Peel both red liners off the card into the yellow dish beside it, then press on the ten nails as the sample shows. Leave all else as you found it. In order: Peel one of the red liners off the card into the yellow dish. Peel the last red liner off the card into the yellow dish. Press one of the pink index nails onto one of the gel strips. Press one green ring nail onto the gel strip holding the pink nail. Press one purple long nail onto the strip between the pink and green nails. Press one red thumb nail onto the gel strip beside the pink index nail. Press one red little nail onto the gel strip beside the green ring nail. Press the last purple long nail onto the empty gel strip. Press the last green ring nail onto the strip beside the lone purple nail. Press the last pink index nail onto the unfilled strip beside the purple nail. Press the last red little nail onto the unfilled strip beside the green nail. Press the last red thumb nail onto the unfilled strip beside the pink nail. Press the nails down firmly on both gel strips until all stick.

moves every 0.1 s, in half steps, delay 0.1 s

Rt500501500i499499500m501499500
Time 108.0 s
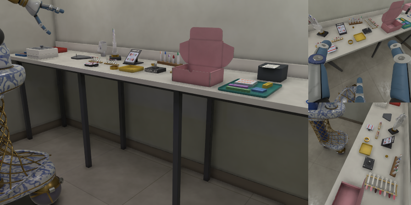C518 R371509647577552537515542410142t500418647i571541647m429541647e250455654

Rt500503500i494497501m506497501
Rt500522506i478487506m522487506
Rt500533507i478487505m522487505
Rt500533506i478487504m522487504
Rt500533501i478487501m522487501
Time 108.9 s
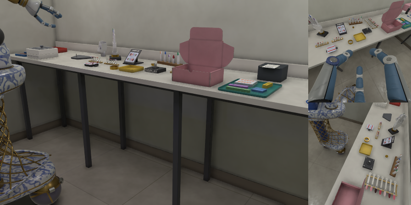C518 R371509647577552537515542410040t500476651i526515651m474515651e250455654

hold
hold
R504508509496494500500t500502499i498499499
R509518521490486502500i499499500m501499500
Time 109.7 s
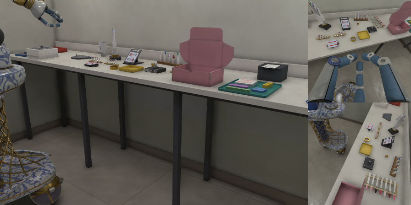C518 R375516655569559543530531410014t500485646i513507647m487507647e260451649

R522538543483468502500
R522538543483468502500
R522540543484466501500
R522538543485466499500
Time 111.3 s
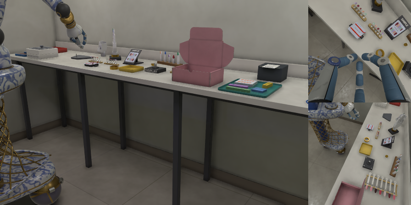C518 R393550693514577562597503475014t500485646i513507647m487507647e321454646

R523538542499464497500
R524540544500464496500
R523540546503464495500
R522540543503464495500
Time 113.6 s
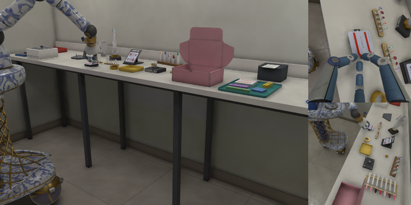C518 R399577722487575564597498523014t500485646i513507647m487507647e351477656

R500514513
R499510511
R496506507
R495502504
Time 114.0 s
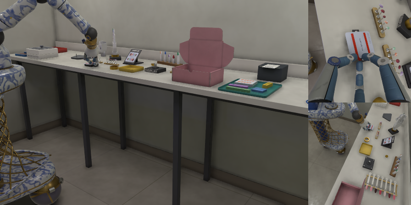C518 R399580724487575564597498523014t500485646i513507647m487507647e352479658

R495496504497500496500
R495492504494500495500
R493490505495500493500
R493490505495500493500
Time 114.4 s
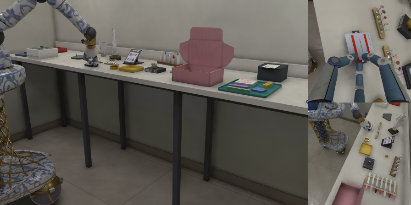C518 R398579725489577562597496523014t500485646i513507647m487507647e350476659

R494490503493500492500
R494490503493500492500
hold
hold
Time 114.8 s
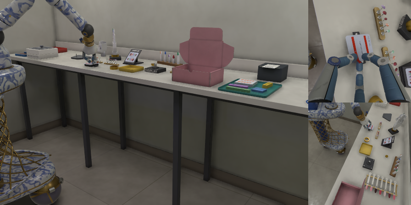C518 R397577726493580559597491523014t500485646i513507647m487507647e346473660

hold
Rt500504500i495498500m505497500
hold
Rt500504500i495497500m505497500
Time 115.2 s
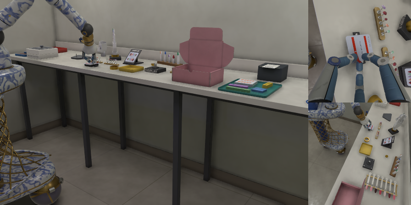C518 R397577726493580559597491523010t500487646i511506647m489506647e347473660

Rt500505500i495497499m505497499
Ri495497499
Rt500505500i499500499m501500499
Rt500502499i496498498m504498498
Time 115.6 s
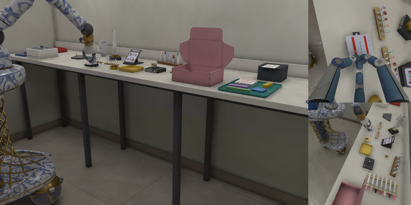C518 R397577726493580559597491523001t500492647i507504647m492504647e347473660

Rt500502498i496497497m505497497
Rt500503498i494496497m506496497
hold
R499498502i498499499
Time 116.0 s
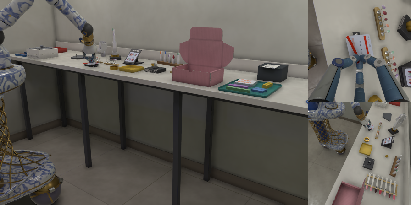C518 R397577726493580559597491523000t500492646i504502645m495504646e347473660

R498496504i500501501m503496499
R497494505i498499499m504497498
R495492509
R494488511i496498498
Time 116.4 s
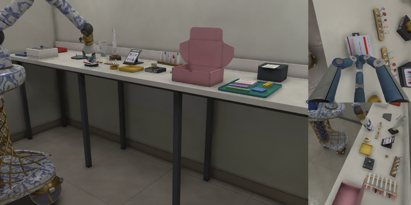C518 R397577727493580559597491523000t500492647i505503646m494503647e346473661

R491484513
R489482512
R488480514
R490478511
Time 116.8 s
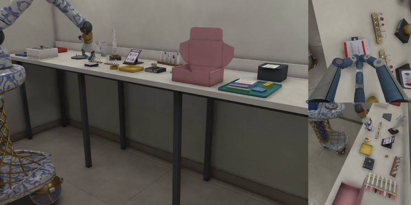C518 R395573730493580559597491523000t500492647i506503646m493504647e343471662

R491476509
R493478505
R496484503
R499492502i496498498
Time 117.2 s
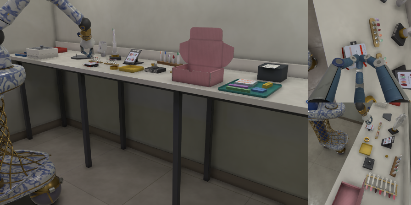C518 R393569731493580559597491523000t500492647i506503646m493504647e341468662

hold
R500498500
Ri497498498
hold
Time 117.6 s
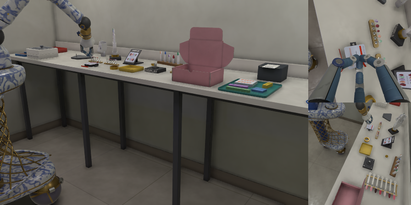C518 R393568731493580559597491523000t500492647i506503646m493504647e341468662

Rm504497497
hold
hold
Rt500503498
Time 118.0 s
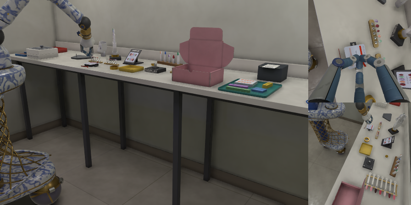C518 R393568731493580559597491523000t500492647i506503646m493504647e341468662

hold
hold
hold
hold
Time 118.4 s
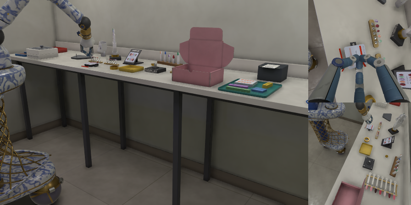C518 R393568731493580559597491523000t500491647i506503646m493503647e341468662

hold
hold
Rt500504498
hold
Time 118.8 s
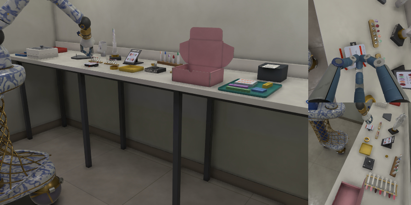C518 R393568731493580559597491523000t500491647i506503646m493503647e341468662

hold
hold
R506490497
R516480490
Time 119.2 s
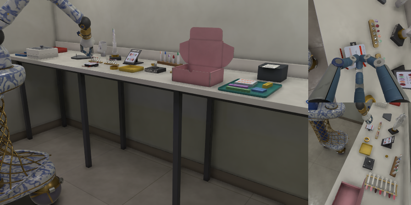C518 R393568731493580559597492523000t500491647i506503646m493503647e340468662

R532468478i498498498
R546462468
R559470461502508501500
R565486457504518500500
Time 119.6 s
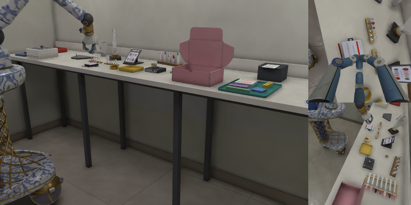C518 R401561726493580559597491522000t500491647i506503645m493503646e342469660

R575496451505524498500
R583502444505524498500
R589502443507524499500
R589504443507524499500
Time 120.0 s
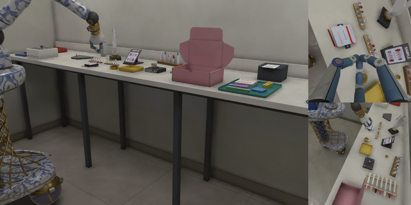C518 R417560716503578562599491506000t500491647i506503645m493503646e347473655

R587502442505524498500i497498499
R589502443506524497500
R590502441506524497500
R590502441506524497500
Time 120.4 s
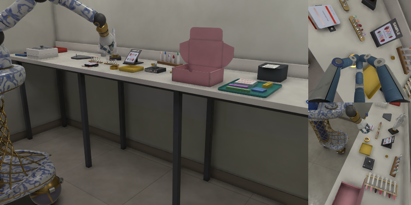C518 R437561703515575564599490489000t500491647i506503646m493503646e355481651

R589500443507524499500
R585502445505524498500
R572508452506524497500
R558514463506522497500
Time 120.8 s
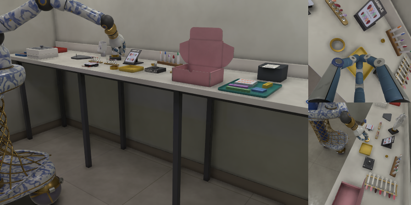C518 R455561691526572564596491472000t500491647i506503646m493503646e362492646

R543526473504514497500
R530540482
R515548492
R505550498
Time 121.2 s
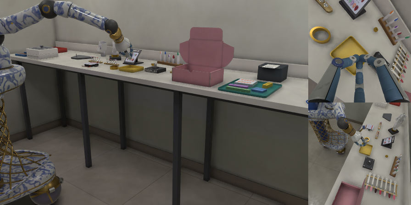C518 R464568686532571563593490464000t500491647i506503646m493503646e366501645

R500542500
R500532500
R500516500
R500506500
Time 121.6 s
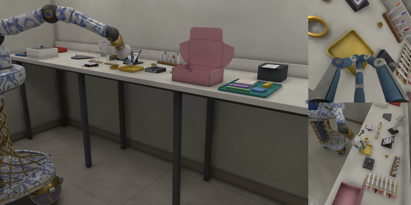C518 R464576686532570563593490464000t500491647i506503646m493503646e367504644

hold
hold
R498486499m503498498
R496470495t500500499i501500499m500500499
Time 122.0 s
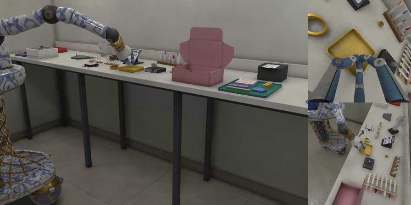C518 R464575686532570563593490464000t500491647i506503646m493503646e367504644

R488452494t500493500i508504501m493504500
R480444494t500489500i513507501m489506500
R474454502496492498500
R471474508492482498500
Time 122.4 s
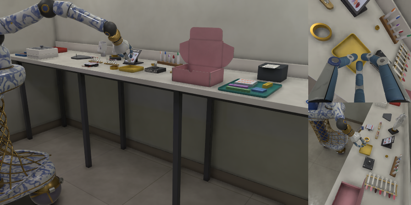C518 R460565685532571563593489466019t500482647i516508646m485508646e363495644

R473490513488474496500i502502500
R475496514485470494500m499501500
R471500516483468493500
R466502518483466493500
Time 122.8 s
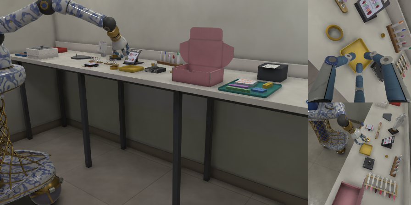C518 R454564688522576561598483487025t500480647i518510646m482510646e362493646

R460502520485466494500i499500500m501500500
R458502521485466494500
R459502522483466493500
R458502523483466493500
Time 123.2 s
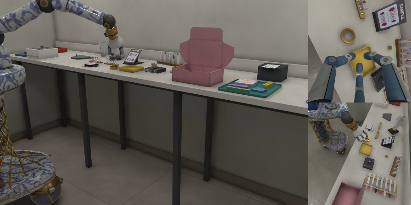C518 R445565692511582556596477513024t500480647i517510646m483510646e360490650

R458502523483466493500
R458502521483468493500
R458502521483466493500
R458502523483466493500
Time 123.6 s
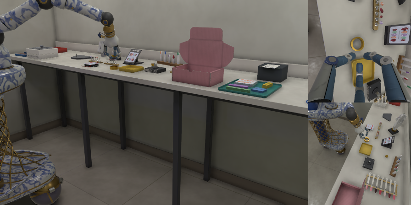C518 R436566697504588548589475539024t500480647i517510646m483510646e357485655

R458502523483466493500
R458502523483466493500
R458502521485468494500
R459502522485468494500
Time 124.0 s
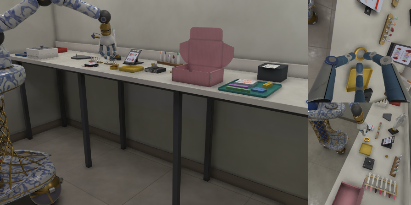C518 R427567701498593537575477562024t500480647i517510646m483510646e353481660

R458502523483466493500
R458504523483466493500
R457502522483466493500
R457502522483466493500
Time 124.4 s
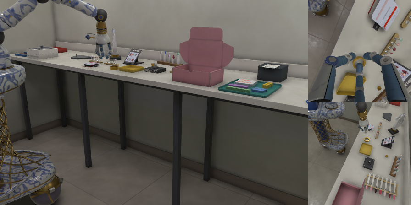C518 R418568706495597525556482581024t500480647i517510646m483510646e349478665

R457502525483468493500
R458504523483468493500
R462502521483466493500
R466502518483468493500
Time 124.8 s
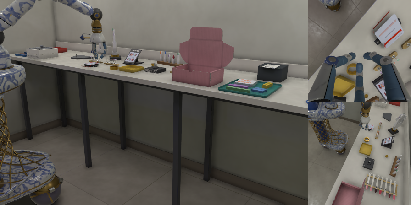C518 R409568710496599512534490594024t500480647i517510646m483510646e343474671

R471504516483468493500
R473506517485468494500
R467512521488478496500
R457518525
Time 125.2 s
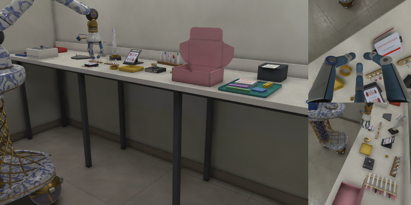C518 R403570713499600501513499599024t500480647i517510646m483510646e339473675

R459526526498498499500
R468530522
R478524516
R488514510
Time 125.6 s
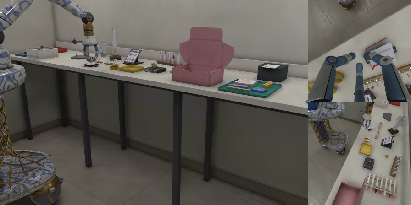C518 R396576718500600500512500599024t500480647i517510646m483510646e337472678

R495506506
R496504503
hold
hold
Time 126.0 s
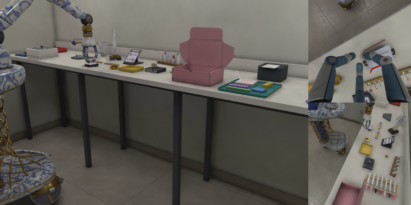C518 R395577719500600500513500599024t500480647i517510646m483510646e337472679

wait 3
R500508500
R499518502
R499526502502500501500
R499528502
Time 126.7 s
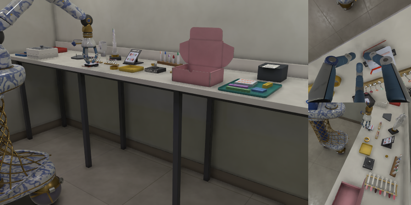C518 R395579719500600500513500599024t500480647i517510646m483510646e338474680

R500524500
R499516502
R498510499
R499506497
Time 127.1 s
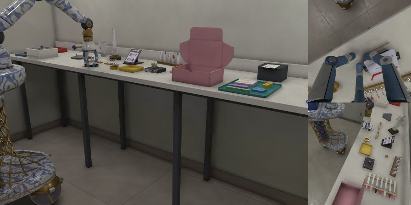C518 R395584719499600501513499599024t500480647i517510646m483510646e339475680

hold
hold
hold
hold
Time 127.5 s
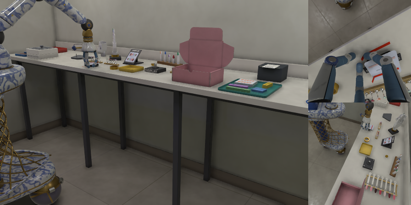C518 R395584719499600501513499599024t500480647i517510646m483510646e339475680

hold
hold
hold
hold
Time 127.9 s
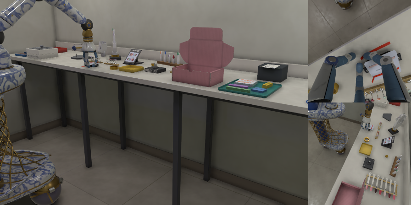C518 R395584719499600501513499599024t500480647i517510646m483510646e339475680

hold
hold
hold
hold
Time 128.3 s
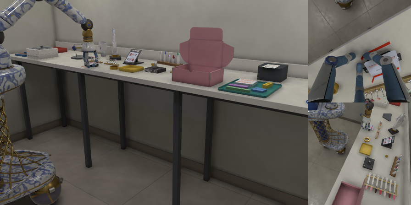C518 R395584719499600501513499599024t500480647i517510646m483510646e339475680

hold
hold
R500500500t500504500i496498500m504498500
Rt500505500
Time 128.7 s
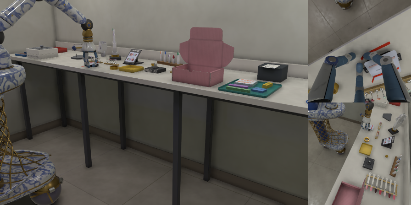C518 R395584719499600501513499599023t500480647i517510646m483510646e339475680

R503500499t500505500i496498500m504498500
Rt500505500i496497500m504498500
R503500499t500505500i496497500m504498500
R503500499t500505500i496497500m504498500
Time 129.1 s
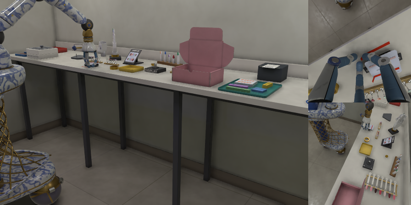C518 R395584719499600501513499599012t500487647i512507647m488507647e340476680

Rt500505500i495498500m504497500
Rt500505500i495498500m504497500
Rt500505500i495497500m505497500
Rt500502499i497498498m503499498
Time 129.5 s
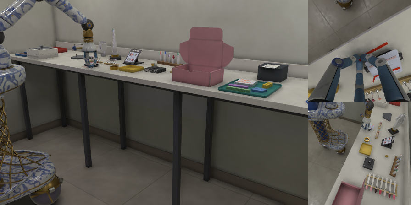C518 R395584719499600501513499599003t500492647i508505647m491505647e340476680

Rt500504497i494496496m507497496
hold
hold
Ri495497497m505498497
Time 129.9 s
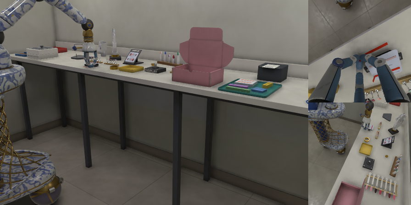C518 R395584719499600501513499599001t500492647i508504647m492504647e340476680

R501492498
R501484498
R502478496503500504500
R505478494505500507500
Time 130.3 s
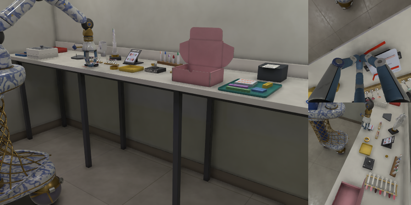C518 R395582718499600501513499599000t500492646i507504646m493504646e339475679

R509480491512500515500
R508480489517500523500i497498498m503498498
R510480489522500527500t500502499m502498499
R510480489522500527500
